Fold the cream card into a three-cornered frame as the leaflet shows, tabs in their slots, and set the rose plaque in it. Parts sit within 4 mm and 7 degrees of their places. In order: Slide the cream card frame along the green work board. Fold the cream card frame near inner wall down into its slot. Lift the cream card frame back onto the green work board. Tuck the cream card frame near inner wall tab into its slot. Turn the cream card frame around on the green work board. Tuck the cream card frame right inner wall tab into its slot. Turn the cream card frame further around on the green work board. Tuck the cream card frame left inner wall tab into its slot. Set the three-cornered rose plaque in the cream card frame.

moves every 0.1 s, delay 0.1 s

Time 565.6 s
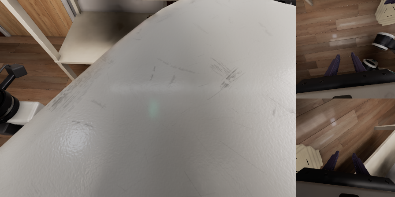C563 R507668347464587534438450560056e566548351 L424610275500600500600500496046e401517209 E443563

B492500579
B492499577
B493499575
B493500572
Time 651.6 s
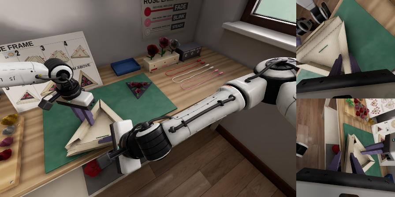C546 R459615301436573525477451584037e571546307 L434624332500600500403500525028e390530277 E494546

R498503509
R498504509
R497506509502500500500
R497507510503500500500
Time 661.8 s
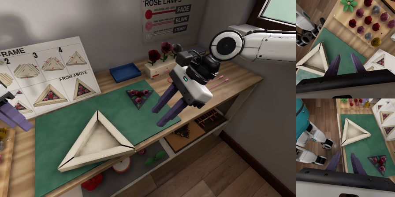C546 R507590313447584487473498596044e610526289 L397595309500600500403500525046e367526240 E494546

hold
hold
R495500516507491495503
R489500533513481490500
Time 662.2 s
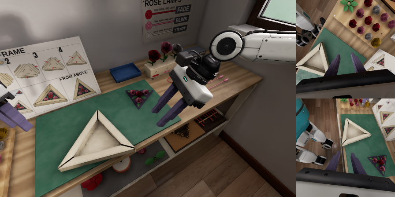C546 R505590318452587488464493593044e607526291 L397595309500600500403500525046e366526240 E494546

R486500539515478488500
R487500538516479488500e455486521
R488500538517479488500e455485517
R488500538517478487500e457488513
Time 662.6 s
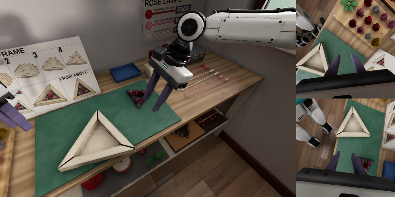C546 R501590333470595495437484576047e587520301 L397595309500600500403500525046e366526240 E494546

R488500538516478487500e458492510
R488500539516479488500e460493507
R488500539517479488500
R488499538517478488500
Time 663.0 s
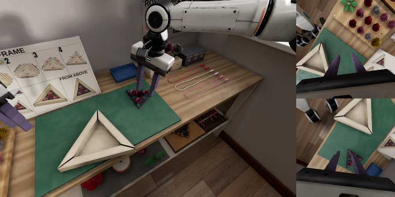C546 R495590350487599511413483546047e569518305 L397595309500600500403500525046e367526240 E494546

R488500538516478488500
R489502537516479489500
R490505534515481490500e476501500
R491509530513484491500
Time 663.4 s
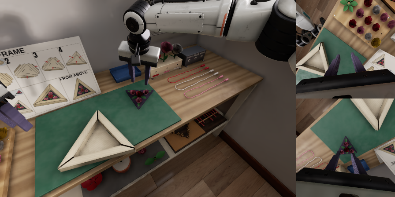C546 R490592367498594533401495510047e556519305 L397595309500600500403500525046e367526240 E494546

R493516522510488494500
R495524514506492496500
R498530508504496498500
R499534504
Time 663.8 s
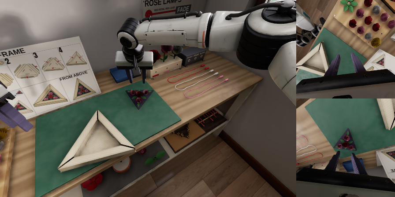C546 R488601372500592540400500500047e551525306 L397595309500600500403500525046e367526240 E494546

R499536501501499500500e496517502
R500534501e495515501
R500520500
R500506500
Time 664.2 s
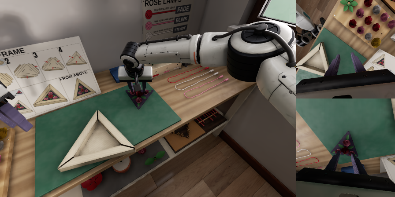C546 R488614373500591541400500499047e549531307 L397595308500600500403500525046e367526240 E494546

R500500500
hold
R500501500
R501507501
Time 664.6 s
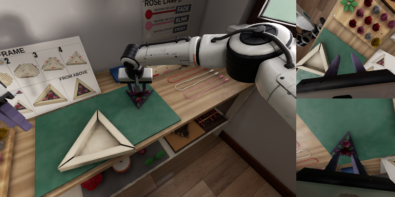C546 R488614373500591541400500499047e549531307 L397595309500600500403500525046e367526240 E494546

R502514502500501500500
R501514502
R501511502
R500510502
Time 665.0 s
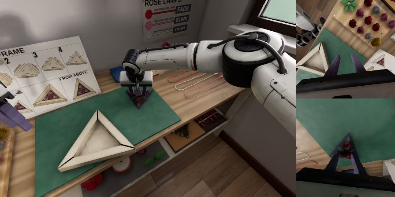C546 R488620373500591541400500500047e548534307 L397595309500600500403500525046e367526240 E494546

R500509502500500500491
R500506501
hold
hold
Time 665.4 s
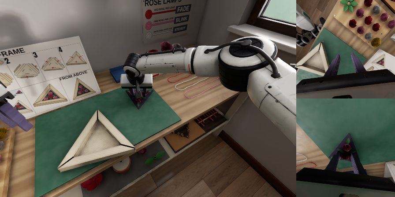C546 R488623374500591541400500500038e547536307 L397595309500600500403500525046e367526240 E494546

R500499500500500500491
hold
R500498500
R499491499
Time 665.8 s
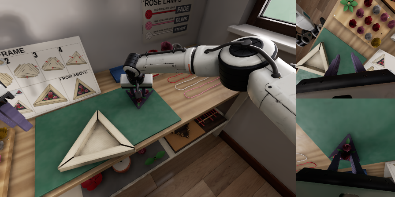C546 R488622374500591541400500500037e547536307 L397595309500600500403500525046e367526240 E494546

R498482497500498500500
R496477492500495500500
R493477486500492500500
R489480480500488500500e512480499
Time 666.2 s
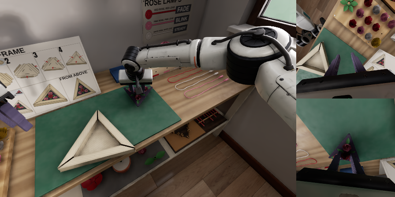C546 R486612369496591541400500490037e551530307 L397595309500600500403500525046e367526240 E494546

R485483473500484500500
R482488467499481500500
R480493463499479500500
R478496461499477500500
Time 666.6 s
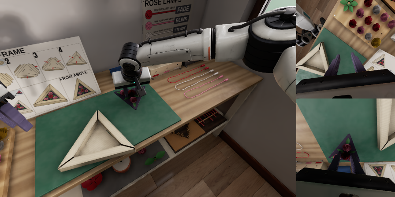C546 R479608356486591539406500465037e556524307 L397595309500600500403501525046e367526240 E494546

R477497460499476500500e505493499
R478498460500476500500
R478500459500477500500
R477502459499477500500
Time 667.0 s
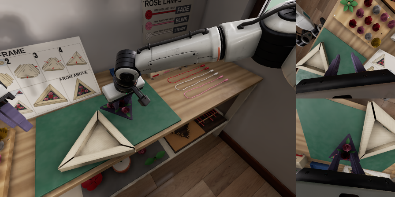C546 R467607336472591530428500430037e558522306 L397595309500600500403500525046e367526240 E494546

R477502460499476500500
R478502461499476500500
R479503462500478500500e492503500
R481505466500480500500e491504500
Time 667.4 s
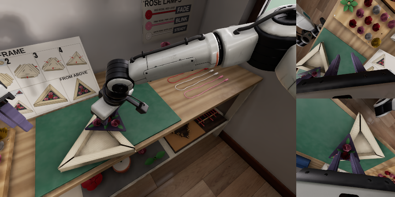C546 R459608321464591519453500412037e555524307 L397595309500600500403500525046e366526240 E494546

R484507472500483500500e490506500
R487509478499487500500e492507500
R490509483499490500500
R495506490500494501500
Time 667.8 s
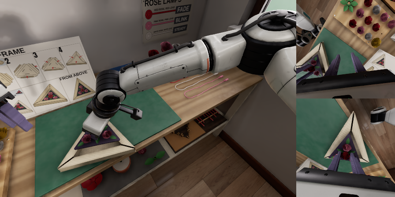C546 R453611310461591510474500403037e551527307 L397595309500600500403500525046e367526240 E494546

hold
hold
hold
R500500501499501499500
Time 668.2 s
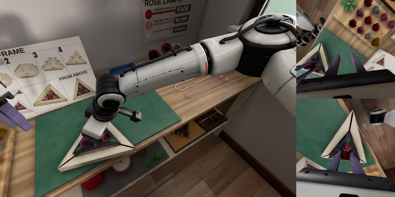C546 R453612310460591510475500403037e551527307 L397595309500600500403500525046e367526240 E494546

R501500500495501497500
R501500498491501495500
R500502498492500497500
R500505499495500499500
